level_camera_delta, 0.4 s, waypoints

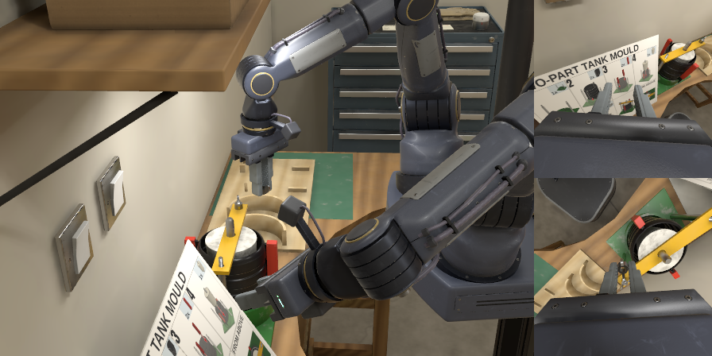R -31 605 1150, 0 100 0, -67 0 -74, 16. L -32 534 714, -63 57 52, 63 0 77, 34. Base. Camera 1662, -2 45 89, 100 3 0

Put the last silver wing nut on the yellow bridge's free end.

R432494354499519500484 L500500500
